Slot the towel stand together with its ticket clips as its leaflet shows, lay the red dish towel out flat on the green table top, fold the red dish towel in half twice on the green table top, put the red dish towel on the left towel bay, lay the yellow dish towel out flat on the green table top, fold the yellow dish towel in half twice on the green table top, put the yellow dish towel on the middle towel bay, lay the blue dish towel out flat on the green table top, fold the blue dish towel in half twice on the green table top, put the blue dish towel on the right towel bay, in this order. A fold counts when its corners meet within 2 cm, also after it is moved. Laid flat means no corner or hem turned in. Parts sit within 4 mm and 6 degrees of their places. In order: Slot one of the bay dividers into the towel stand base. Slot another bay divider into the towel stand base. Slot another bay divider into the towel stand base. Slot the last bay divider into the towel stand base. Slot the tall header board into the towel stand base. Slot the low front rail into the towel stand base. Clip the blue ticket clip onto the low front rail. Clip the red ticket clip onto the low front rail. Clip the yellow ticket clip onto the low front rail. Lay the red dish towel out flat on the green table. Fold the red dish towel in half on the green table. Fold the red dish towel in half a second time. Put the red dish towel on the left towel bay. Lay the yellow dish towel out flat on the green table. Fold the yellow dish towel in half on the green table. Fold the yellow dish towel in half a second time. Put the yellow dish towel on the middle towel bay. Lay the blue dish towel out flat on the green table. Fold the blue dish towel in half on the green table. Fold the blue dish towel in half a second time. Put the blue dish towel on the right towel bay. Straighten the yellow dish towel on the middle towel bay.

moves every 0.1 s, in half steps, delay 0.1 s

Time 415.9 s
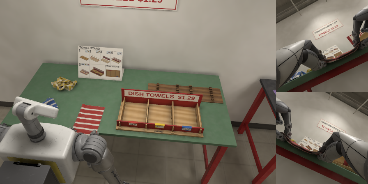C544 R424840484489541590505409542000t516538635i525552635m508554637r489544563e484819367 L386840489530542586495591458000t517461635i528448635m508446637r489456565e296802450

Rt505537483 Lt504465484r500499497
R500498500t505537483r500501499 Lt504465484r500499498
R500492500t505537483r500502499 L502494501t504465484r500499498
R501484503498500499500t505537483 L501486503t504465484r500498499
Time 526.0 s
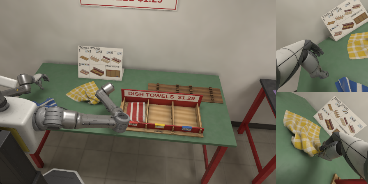C544 R439823564498600507470493595000t518546634i528557636m506545632r489552631e478768453 L315806582516597519483522404069t512492634i525407635m506406635r488406632e225782506

Rt501514495
Rt501513495
Rt501514495
Rt501514495
Rt501514495
Rt501514495
Rt501514495
R498498492498502499500t501514495
R498498483t501514495
R500498468496504500500t501514495
R501500454491508499500t501514495
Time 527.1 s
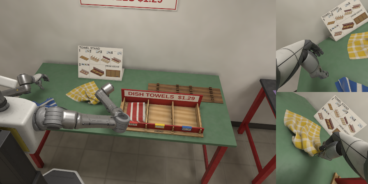C544 R439823563498600506471493595000t518547634i528557637m506546633r489552631e479768452 L315806582516597519483522404069t512492634i525407635m506406635r488406632e225782506

R501500443489510499500t501514494
R498502435488510498500t502518493i493484494m500499500
R500504431488510498500t502521490i493482492m500499499
R499506433488510498500t503524489i493480492m500498499
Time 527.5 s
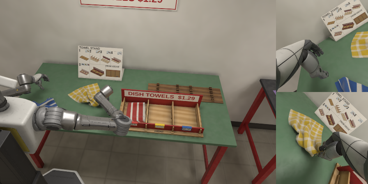C544 R440823550500600499477501597000t518547634i528557637m506546633r489551631e481766445 L315806582516597519483522404069t512492634i525407635m506406635r488406632e225782506

R497508436488510498500t503527486i493477490m500498498
R495512437487512499500t503524489i492481492m500498499
R495516437485512498500t503527487i492479491
R492516438485510498500t504530485i492477490m499497499
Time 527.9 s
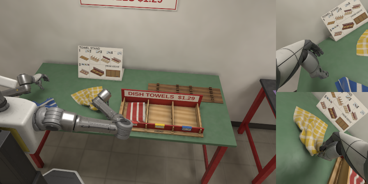C544 R440825536501600490485510598000t518547634i528557636m506545632r489551631e483764437 L315806582516597519483522404069t512492634i525407635m506406635r488406632e225782506

R493516440488510498500t504530484m499497498
R494516441489510499500t504530485
R495518444489508499500t502522490i495480492m501500500
R496516451491506499500t501514494i496485494m501503502
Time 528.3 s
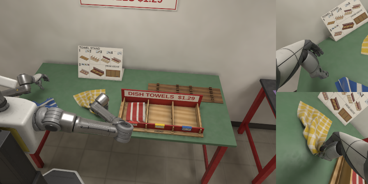C544 R439829523501598481494519598000t518547634i526558637m505543631r489551631e484763431 L315806582516597519483522404069t512492634i525407635m506406635r488406632e226782506

R497516457491504499500t501514494
R499514462493504500500t502515494i501483494
R498512471t501514495
R498506480496502500500t501514495
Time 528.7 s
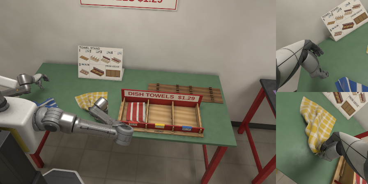C544 R439833513500597475497525597000t518546634i527558637m506544632r489551631e484762426 L315806582516597519483522404069t512492634i525407635m506406635r488406632e226782506

R498502487t501514495
R498500496500500500500t501514494
Rt501514494
Rt501514494
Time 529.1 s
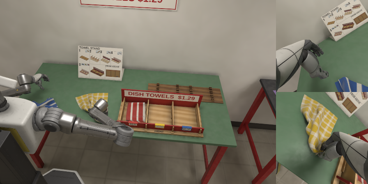C544 R439834511500597474498526596000t518546634i527558637m506544632r489551631e484762424 L315806582516597519483522404069t512492634i525407635m506406635r488406632e226782506

Rt501515495
Rt501514495i496487495
Rt499503499i499501500m501508503r500498498
Rt495479503i501522503m502529508r500488486
Rt493463503i503541501m502550507r501484463
Rt491446500i500544499m501557505r500493449
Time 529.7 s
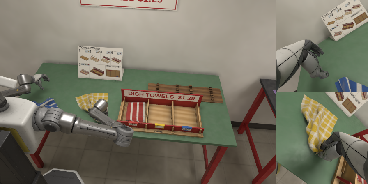C544 R439834511500597474498526597008t517539635i527569639m507558636r489543622e484762424 L315806582516597519483522404069t512492634i525407635m506406635r488406632e226782506

Rt494463497m499543496r500504457
Rt497477496i497518496m499523496r500507479
hold
Rm500503499r500502498
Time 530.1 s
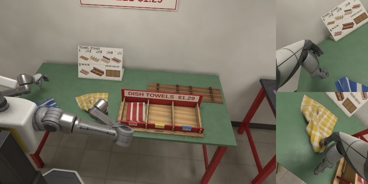C544 R439834511500597474498526597101t509493634i527608636m507611636r489542573e484762424 L315806582516597519483522404069t512492634i525407635m506406635r488406632e226782506

Li500499500
Rt500499500 Lt499504501i500495501m500498500r500504499
Lt498510501i500489501m500493501r499522492
Lt498511501i500488501m500486501r499545471
Lt498512499i500489499m500484500r500544451
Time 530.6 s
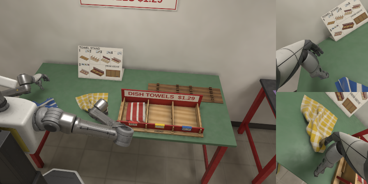C544 R439834511500597474498526597104t509490633i526611635m507613635r489544572e484762424 L315806582516597519483522404077t511496635i525401636m506404636r488413630e226782506

Lt499509498r500526450
Lt499506498i501495498r501508472
hold
Li501494498r501500496
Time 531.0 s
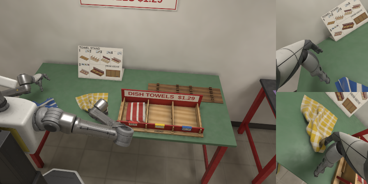C544 R439834511500597474498526597104t509490633i526611635m507613635r489544572e484762424 L315806582516597519483522404100t509508634i525394637m507388636r488456578e226782506

R499496497t500503501i500499500m500497500 L501498498t501495501i500497499m500502500
R499490497t501506501i500496500m500493500 L505498496t501491501i500501499m500506500
R501484498t501509501i500493500m500490500 L510500494t502489501i500505499m500509500
R504476498t502510500i500494499m500489500 L520502493499498502500t502489500i500506499m500511500
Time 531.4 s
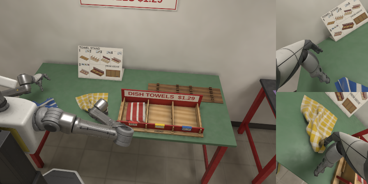C544 R439834511500597474498526597099t509493634i526606637m507610635r489544572e484761424 L316806582516597519483522404097t509505634i525394637m506390636r489456572e226782507

R507468500503500499500t502509499m500489500 L529502494499496502500t502490500m500511500
R508462502t501509500i500495499m500495501 L537502491499494502500t501496500i500504499m500510500
R505462512503498499500t501503500i500497499m500495500 L544504488498492503500t501497500m500504500
R504464530505498499500t501503500i500497500m500497500 L552506486498490503500i500504500m500503500
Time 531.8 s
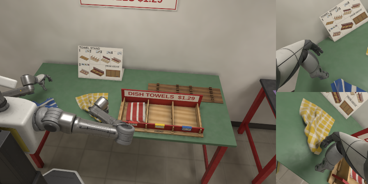C544 R441828511500597475498525597077t511505634i526600636m507597635r489544572e486756424 L322807581515597519485521403075t511493634i525400636m506403636r490456572e232784509

R499468550509498501500i500496500 L562510485495486504500i500504500e576516525
R497472570511496501500t500506500i500497500m500498500r500500499 L572514483493482505500t500498500i500501500m500502500e591514527
R495476580512496500500t500501500i500500499m500499500r501500500 L579516483493482505500t500499500m500501500e602514524
R494478587513496501500i500501500 L582514482493480505500i501500500e606512519
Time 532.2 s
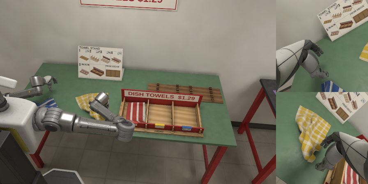C544 R441821522501598481496519598070t512508634i526595636m507594635r489544571e486756430 L335810578510598516495517402070t512492634i525405636m506406636r490456572e248788514

R493480588513496501500i500499500 L581516479493480505500i500502500e608510513
R493488588512496500500 L575518481494482503500e602506507
R492498587512496500500r499500500 L572520483494484503500t500501500i500502500e594504501
R492508587512496500500 L566524485494484503500e589502498
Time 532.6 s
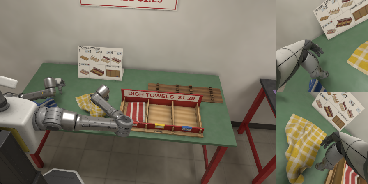C544 R440818541501599489493511599069t512509634i525594635m507594635r490544571e483763443 L353814575505599512509511401069t512491634i525406636m506407636r490456572e270790517

R492516587512496500500 L565528484494486503500e585500493
R492522587510494499500 L562530485494486503500e579498490
R493524586509494501500 L559530485495486501500e576494488
R492526583509496501500 L556530486495488501500
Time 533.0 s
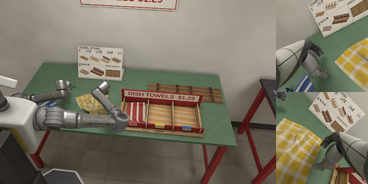C544 R438821561500600495489505599069t512509634i525594635m507594635r489544571e476770457 L367820572501600507520506402069t512492634i526406636m506407636r490456572e289791516

R492528574509496501500 L551532488495490501500
R495530557507498500500 L540532491497492501500
R497532537505498499500 L527532493498494499500e531488499
R498532520 L515532495e513484510
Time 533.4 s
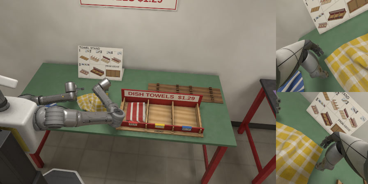C544 R437828577499600500486500599069t512509634i525594635m507594635r489544571e469775468 L378828570499600503528503404069t512492634i526406636m506407636r490456572e303790513

R498528508 L504528498
R497520501 L499518497
R499510497 L499510497
R499504497
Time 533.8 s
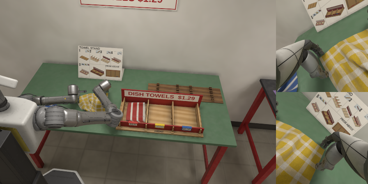C544 R436834581500600501485499599069t512509634i525594635m507594635r489544571e465778471 L381834569499600502529502404069t512492634i526406636m506407636r490456572e304789514

hold
hold
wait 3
L495498497
L494496499
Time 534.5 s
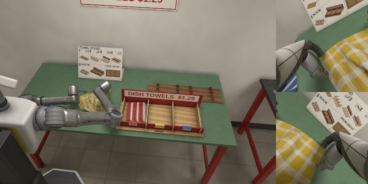C544 R436835581500600501486499599069t512509634i525594635m507594635r489544571e465778470 L381834569500600502529502404069t512492634i526406636m506407636r490456572e304789514

hold
hold
hold
R498500499 L499502497
R497504498 L499508497
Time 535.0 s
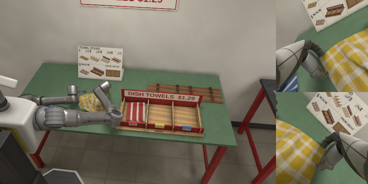C544 R436835581500600501486499599069t512509634i525594635m507594635r489544571e465778470 L380834569500600502529502404069t512492634i526406636m506407636r490456572e304789514

R497510498 L500512500500498500500e508494502
R495512497 L500514500e508488507
R494510499502500501500 L500512500e507488508
R497506498 L500508500500500500500e505490507
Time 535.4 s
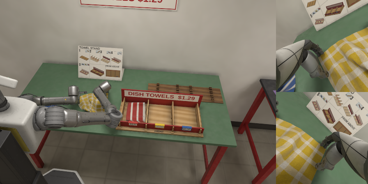C544 R436837581500600501486499599069t512509634i525594635m507594635r489544571e464780470 L381837570499600502530502405069t512492634i526406636m506407636r490456572e304788514

R498502499 Le506492506
hold
hold
hold
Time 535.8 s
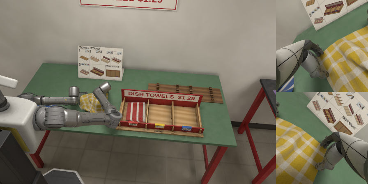C544 R436838581499600502486498599069t512509634i525594635m507594635r489544571e464780470 L381838570499600502530502405069t512492634i526406636m506407636r490456572e304787515

R499500497 L497500498
R499502497 L497502498
R497504498 L498504499
R497506498 L498506499
R498506499 L499506497
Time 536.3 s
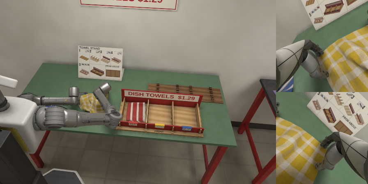C544 R436839581499600502486498599069t512508634i525594635m507594635r489544571e464781470 L381839570499600502530502405069t512492634i526406636m506407636r490456572e304787515

R498508499 L499508497t500499500m501499500
hold
R499506497 L498506499
hold
hold
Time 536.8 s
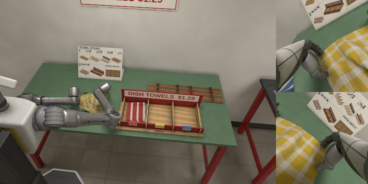C544 R436839581500600501486499599069t512508634i525594635m507593635r489544571e463781471 L381839570499600502530502405069t512492634i526406636m507406635r490456572e305787515

Rt501504500i500496500m500497500 Lt501496500i500503500m500503500
Rt501505500i500494500m500495500 Lt501494500i500505500m500505500
Rt501506500
R498504499i500495500m500495500 L498504499i500505500m500505500
Rt501506500i500495500m500495500 Lt501494500i500505500m500505500
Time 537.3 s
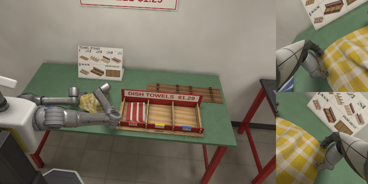C544 R436839581500600501486499599064t512509634i525589635m507590635r489544571e463781470 L381839570499600502530502405064t512491634i526410636m507410635r490456572e305787515

Ri500495500m500495500 Li500505500m500505500
Rt501505500i500495500m500495500 Li500505500m500505500
Rt501506500i500495500m500495500 L497506498t501495500i500505500m500505500
Ri500495500m500495500 Lt501495500i500505500m500505500
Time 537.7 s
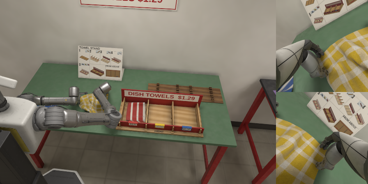C544 R436839581500600501486499599056t512512633i525583635m507585635r489544571e463781470 L381839570499600502530502405057t512488634i526414636m507415635r490456572e305787515

Ri500495500m500495500 Lt501494501i500505500m500505500
Rt501505500i500495500m500496500 L498504499i500505500m500505500
Rt501505500i500495500m500496500 Lt501495500i500506500m500505500
Ri500495500m500496500 Lt501495500i500506500m500505500
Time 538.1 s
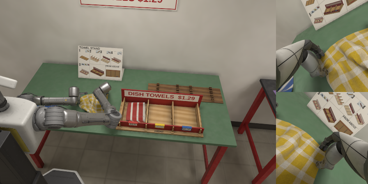C544 R436839581500600502486498599048t513515633i526578635m507579635r489544571e463781470 L381839570499600502530502405049t513486634i526419636m507421635r490456572e305787515

Rt501505500i500495500m500496500 Lt501494500i500506500m500505500
Rt501505501i500495500m500496500 L497506498t501494500i500506500m500505500
Rt501505501i500495500m500496500 Lt501494500i500506500m500505500
Rt501505500i500495500m500496500 Lt501494500i500506500m500505500
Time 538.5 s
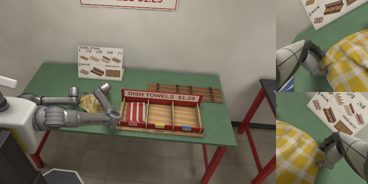C544 R436839581500600502486498599040t513518634i526572635m507574635r489544571e463781470 L381839570500600502530502405040t513483634i526426636m507427635r490456572e305787515

Rt501506500i500495500m500496500 Lt501494500i500506500m500505500
Rt501507500i500495500m500496500 Lt501493500i500507500m500505500
R498504499i500495500m500496500 L497506501t501493500i499507500m500505500
Rt501507500i500494500m500496500 Lt501493500i499507499m500505500
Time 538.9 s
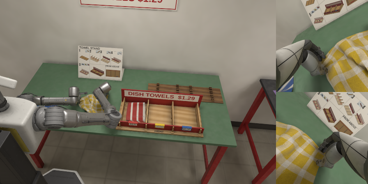C544 R436839581500600501486499599031t514521634i526567636m507569635r489544571e463781471 L381839570500600502530502405030t514480634i526432636m507433635r490456572e305787515

Rt501507500i500494500m500496500 Lt501493500i500507499m500505500
R497504498t501507500i500494500m500496500 Lt501492500i500507500m500505500
Rt501508500i500494500m500495501 Lt501492500i500505500m500505500
Rt501508499i500493499m500495500 Lt502490499i500506500m500505500
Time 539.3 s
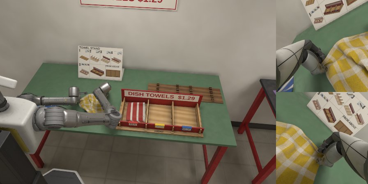C544 R436839581500600501486498599020t514526635i526560636m507564635r489544571e464781470 L381839570500600502530502404019t514475635i526440636m507440635r490456572e305787515

Rt501508500i500493499m500495500 L497504501t502490499i500506499m500505500
Rt501507500i500494499m500494500 Lt502490499i500506499m500505500
Rt501506500m500495500 Lt501493500m500505500
R498506499t501508500m500494500 L497504498t501494500
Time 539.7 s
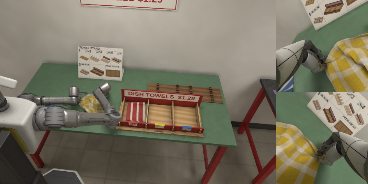C544 R436839581500600502486498599009t515532635i526554636m507559635r489544571e464781470 L381839570499600502530502405005t516467634i526446636m507445635r490456572e305787515

Rt501508499m500494499 L497506498t501493500
Rt501510498i498496499m500496498 Lt501496499
R498506496t503523492i496491496m499489494r500500497 L498506499t502484495i497507497m499508496r500500498
Rt504534486i494486494m498484491 Lt503472489i495512494m498514492r500500497
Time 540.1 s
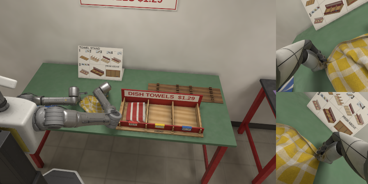C544 R436839581500600502486498599003t516535635i527552635m507555637r489544571e463781470 L381839570499600502530502405001t516465635i526448635m507447636r490456572e305787515

Rt504536484i495485493m497483490r500500497 Lt505463484i494516493m497517490r500500497
Rt504535484i494486493r500500497 Lt504464484r500500497
Rt504534485i493488494r500500497 L497504498t504465485i496517492r500500497
R499506497t504534485i495485493r500500497 Lt504464484r500500497
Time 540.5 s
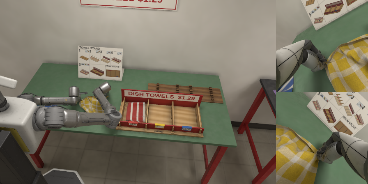C544 R436839581499600502485498599000t516538635i526550634m507551635r489544568e464781470 L381839570499600502530502405000t516464635i525448635m507449635r490456569e305787515

Rt504534485r500501497 Lt504465484r500500497
Rt504534485i494487494r500501497 Lt504465484r500500497
Rt504534485i495485493r500501497 Lt504465484r500499497
Rt504534485r500501497 Lt504465484r500499497
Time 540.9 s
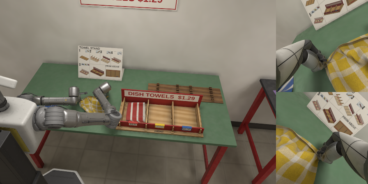C544 R436839581499600502486498599000t516538634i525550634m507551634r489545564e464781470 L381839570499600502530502405000t516463635i525448635m507449635r490456564e305787515

R499504497t504534485i494486493 L498502499t504465484
R499502497t504534485r500501498 L498498499t504465484r500499498
R498496496t504534485r500501499 L497494498t504465484
R498490496t504534485 L497488498t504465484r499499499
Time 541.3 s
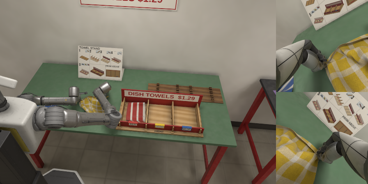C544 R436839581499600502486498599000t517539634i526551635m507551634r489546561e464781470 L381839570499600502530502405000t516463635i525448635m507449635r490455561e305787515

R497484494501502498500t504533485 L497480498t504465484r499499499
R497478494t504533485 L495476497500502500500t504465484
R493474492t504533485 L490472497500506500500t504465484
R489468487498502499500t504533485 L484468500500512500500t504465484
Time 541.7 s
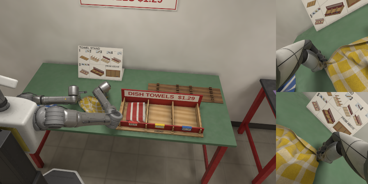C544 R436836580500600502486498599000t517540634i527551635m507551634r489546560e465780469 L381836570499600502529502404000t516463635i525448635m507449635r489454560e303787516

R483462481498504499500t504533485 L477464500498518499500t504465484
R482458476498506499500t504533485 L469460501497524501500t504465484
R483456474498506499500t504533485 L468458500497526501500t504465484
R482458476497506501500t504533485 L469458501498526499500t504465484e447482528
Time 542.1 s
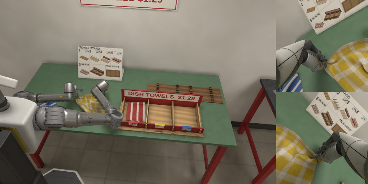C544 R433829577501600501489499599000t517540634i527551635m507551634r489546560e467778468 L376828570499600501517501401000t516463635i525448635m507449635r489454560e295786519

R484466479497504501500t504533485 L474464501498522499500t504465484
R489474487t504533485 L481474501498516499500t504465484
R493484492500502500500t504532485 L488486500498510499500t504465484
Rt504532485 Lt504465484
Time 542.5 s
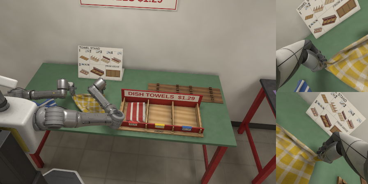C544 R431822573501600500492500600000t517540634i527551635m507551634r489546560e469777466 L371821570500600501501501400000t516463635i525448635m507449635r489454560e285783523

Rt504533485 Lt504465484
Rt504533485 Lt504465484
Rt504533485 Lt504465484
R497496498t504533485 Lt504465484
R494488494498500499500t504533485 L495490497499502502500t504465484
